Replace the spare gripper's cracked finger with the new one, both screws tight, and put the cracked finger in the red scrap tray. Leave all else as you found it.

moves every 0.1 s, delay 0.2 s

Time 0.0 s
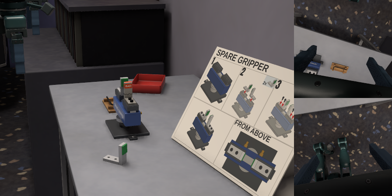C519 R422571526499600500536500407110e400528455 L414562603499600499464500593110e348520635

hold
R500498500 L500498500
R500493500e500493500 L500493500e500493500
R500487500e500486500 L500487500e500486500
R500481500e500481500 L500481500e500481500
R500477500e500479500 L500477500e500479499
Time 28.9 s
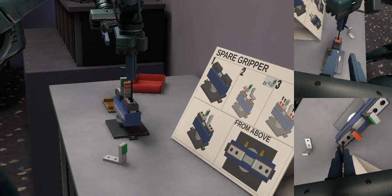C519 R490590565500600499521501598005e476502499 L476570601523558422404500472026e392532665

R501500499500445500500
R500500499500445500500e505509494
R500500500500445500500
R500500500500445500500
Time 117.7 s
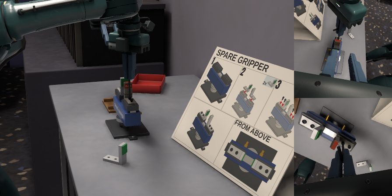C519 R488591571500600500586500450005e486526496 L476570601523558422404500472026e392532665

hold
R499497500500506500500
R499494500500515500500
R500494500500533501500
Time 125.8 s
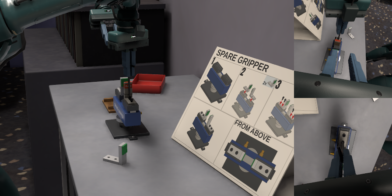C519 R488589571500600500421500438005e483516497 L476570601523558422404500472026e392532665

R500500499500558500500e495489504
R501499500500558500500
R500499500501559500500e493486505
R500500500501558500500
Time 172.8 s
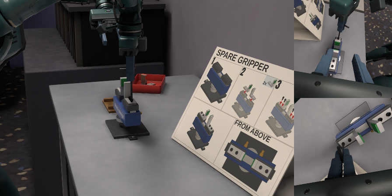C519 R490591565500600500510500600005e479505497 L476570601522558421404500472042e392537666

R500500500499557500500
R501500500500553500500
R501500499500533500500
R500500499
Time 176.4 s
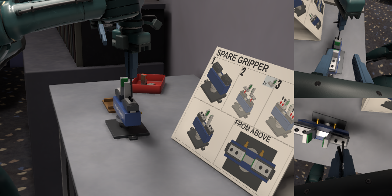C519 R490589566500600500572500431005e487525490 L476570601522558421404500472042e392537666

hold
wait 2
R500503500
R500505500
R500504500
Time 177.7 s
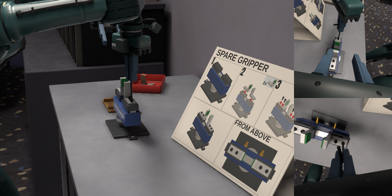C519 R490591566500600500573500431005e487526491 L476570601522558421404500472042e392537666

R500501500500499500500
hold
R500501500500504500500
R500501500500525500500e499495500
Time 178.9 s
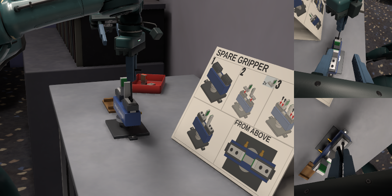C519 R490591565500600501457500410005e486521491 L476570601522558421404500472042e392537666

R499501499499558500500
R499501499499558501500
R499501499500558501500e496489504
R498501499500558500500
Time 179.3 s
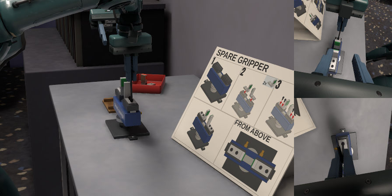C519 R490591565501600501403501476005e485518491 L476570601522558421404500472042e392537666

R498501500500559500500
R499501501500558501500
R499501501500557501500
R499501501500557500500e493487507
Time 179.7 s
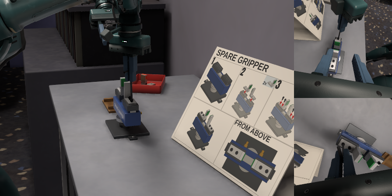C519 R489591565501600500421500561005e483513493 L476570601522558421404500472042e392537666

R499501501500558500500
R500501501500558500500
R500501501500558501500
R501501501500557501500
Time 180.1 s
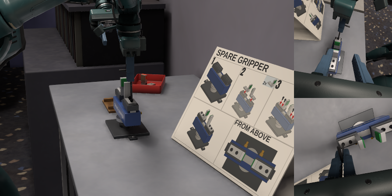C519 R489591565500600500486500599005e480508496 L476570601522558421404500472042e392537666

R501501501500558500500
R501501500500558500500e488485511
R501502500500554500500
R500501500499533500500
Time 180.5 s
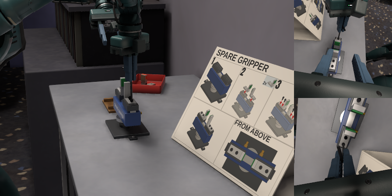C519 R490591566500600500576500565005e477503499 L476570601522558421404500472042e392537666

R500501499499511500500
hold
R500501499500500500500
hold
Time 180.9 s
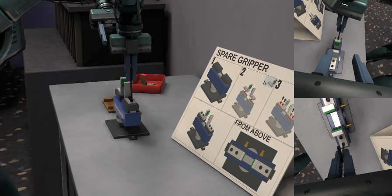C519 R490591566500600500598500519005e473499502 L476570601522558421404500472042e392537666

hold
R500498500499493500500
R499494500499484500500
R499494499500467500500
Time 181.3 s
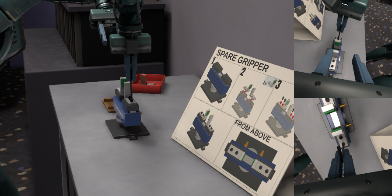C519 R490591566500600500598500518005e473499502 L476570601522558421404500472042e392537666

R499497499500451500500
R500499500500443500500
R500500500499442500500
R500500499499443500500
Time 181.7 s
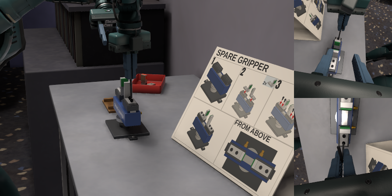C519 R489589565500600500579500562005e476501499 L476570601522558421404500472042e392537666

R500500499500442500500
R500500499500442500500
R500500499500442500500
R500500499500442500500e505509495
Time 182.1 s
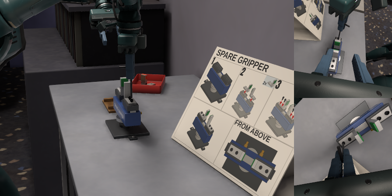C519 R489589565500600500501500600005e480507495 L476570601522558421404500472042e392537666

R501500499500442500500
R501499500500442500500
R501500500500441500500
R501500500500441499500
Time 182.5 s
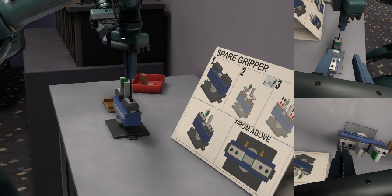C519 R489589565500600500423500564005e483512493 L476570601522558421404500472042e392537666

R501500500500442499500
R501500500499443500500e502507499
R501500500499442500500
R501499501499442500500
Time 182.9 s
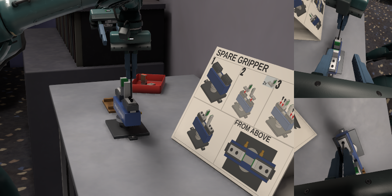C519 R490589565500600501402501480005e485517491 L476570601522558421404500472042e392537666

R501500501499442500500
R500500501500442500500
R500500501500442500500e501504500
R500500501499442500500
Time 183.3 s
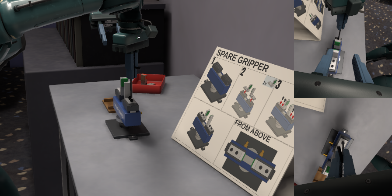C519 R490589565500600500454500411005e486521491 L476570601522558421404500472042e392537666

R500500502499442500500
R500500502500448500500
R499501501500458500500
R499502500500475500500
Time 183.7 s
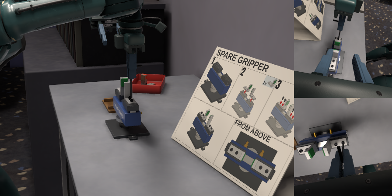C519 R490589566500600500540500408005e486524491 L476570601522558421404500472042e392537666

R500503500
hold
R500501500
hold
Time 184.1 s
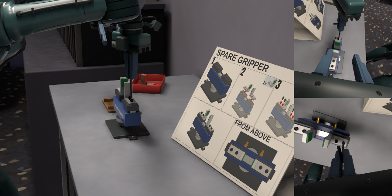C519 R490589566500600500573500432005e487526491 L476570601522558421404500472042e392537666

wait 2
R500501499
R500503499
R501505500
R500504500
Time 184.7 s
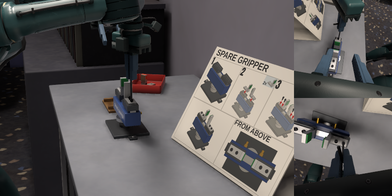C519 R490590566500600500573500431005e487526491 L476570601522558421404500472042e392537666

hold
hold
R500501499500524500500
R501501499500549500500e499494501
R501501499500557501500
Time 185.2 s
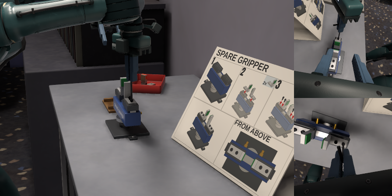C519 R490591566500600500573500431005e487527491 L476570601522558421404500472042e392537666

R500501499500558500500
R500501498500558500500
R500501498500558500500e498491500
R499501498500559500500
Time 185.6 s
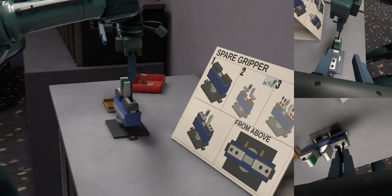C519 R490591566500600500511500401005e486524491 L476570601522558421404500472042e392537666

R499501499500558500500
R499501499500558500500
R499501499500557500500e497490502
R499501499500558500500
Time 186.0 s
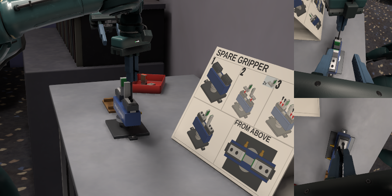C519 R490591565500600500422500437005e486521491 L476570601522558421404500472042e392537666

R499501500500558500500
R499501500500557500500
R499501500500558500500e496490505
R499501500500558500500
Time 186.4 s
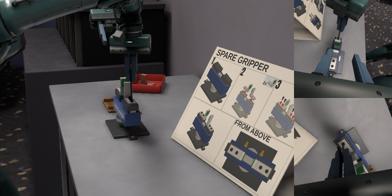C519 R490591565500600500402500520005e484517492 L476570601522558421404500472042e392537666

R500501501500558500500
R500501501500558500500e494488507
R500501501500558500500
R500501501500558500500
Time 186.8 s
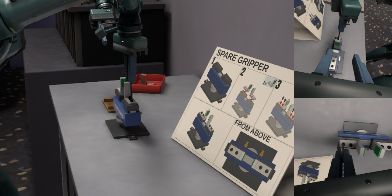C519 R489591565500600500454500589005e483513493 L476570601522558421404500472042e392537666

R501501501500558500500
R501501501500558500500
R501501501500558500500e491486510
R501501500500558500500
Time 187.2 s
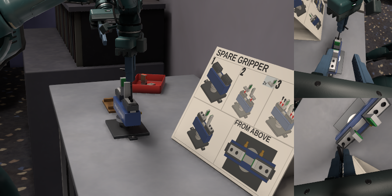C519 R489591565500600500530500595005e480507496 L476570601522558421404500472042e392537666

R501501500500554500500
R501501500500533500500
R501501500499511500500
hold
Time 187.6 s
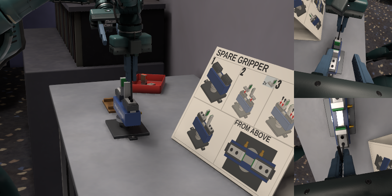C519 R490591566500600500596500529005e476502500 L476570601522558421404500472042e392537666

R500501499500500500500
hold
hold
R500498500499493500500
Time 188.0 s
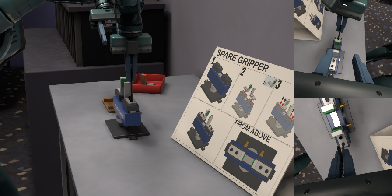C519 R490591566500600500598500518005e476501500 L476570601522558421404500472042e392537666

R500494500499484500500
R500494500500467500500
R499497500500451500500
R499500499500444500500
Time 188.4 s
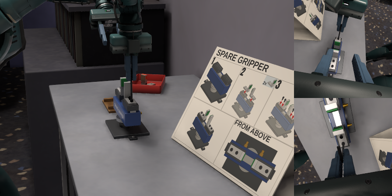C519 R490590566500600500596500529005e476501500 L476570601522558421404500472042e392537666

R500500499500442500500 L500500500
R500499499500442499500
R499500499500442499500
R500500499499442500500
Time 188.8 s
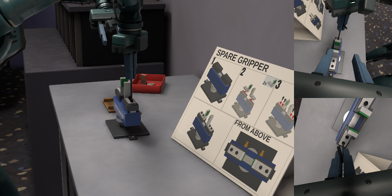C519 R490590565500600500544500590005e480507496 L476570601522558421404500472042e392537666

R500500499499442500500e504509496
R500500499500442500500
R500500499500441500500
R501500499500442500500
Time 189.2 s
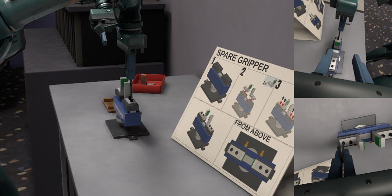C519 R489590565500600500458500591005e482512493 L476570601522558421404500472042e392537666

R501500500500442500500
R501500500500442500500
R501500500499442500500e502506499
R501500500499442500500
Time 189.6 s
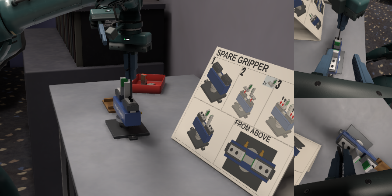C519 R490589565500600500403500524005e484517491 L476570601522558421404500472042e392537666

R500500501500442500500
R501500501500442500500
R501499501500442500500
R500500501500442500500
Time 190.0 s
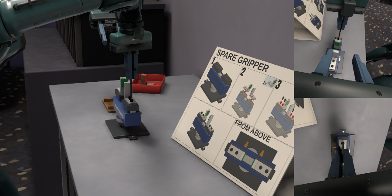C519 R490589565500600500414500449005e486520491 L476570601522558421404500472042e392537666

R500500501499442499500e501505500
R500500501499443500500
R500500501499443500500
R500500501500448500500
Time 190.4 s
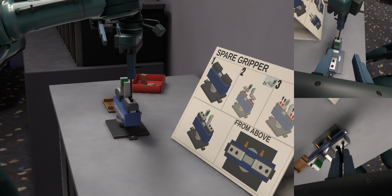C519 R490589565500600500497500400005e486524490 L476570601522558421404500472042e392537666

R500500501500458500500
R500502500500475500500
R500503500
R500502500
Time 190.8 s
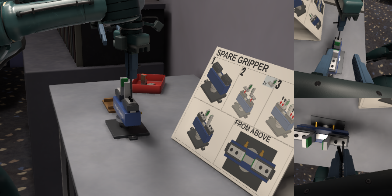C519 R490589566500600500568500426005e487527491 L476570601522558421404500472042e392537666

hold
R499500500500500500500
hold
R500500500
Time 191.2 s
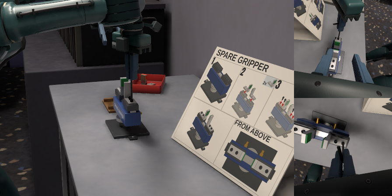C519 R490590566500600500573500431005e487527491 L476570601522558421404500472042e392537666

hold
R500501500
R500503500
R500505500
R500504500e499497502
Re499496502
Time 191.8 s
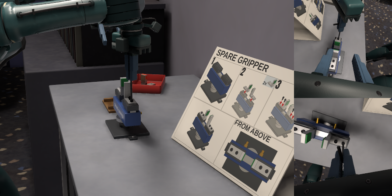C519 R490591566500600500573500432005e487528491 L476570601522558421404500472042e392537666

hold
hold
R500501500500524500500
R500502499500549500500
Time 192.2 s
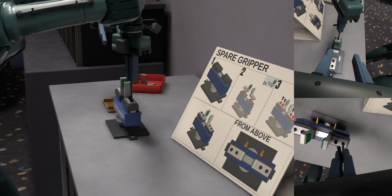C519 R490591566500600500573500431005e487527491 L476570601522558421404500472042e392537666

R500502499500558500500
R500502499500558501500
R500502499500558501500
R499502498500559500500e498491500
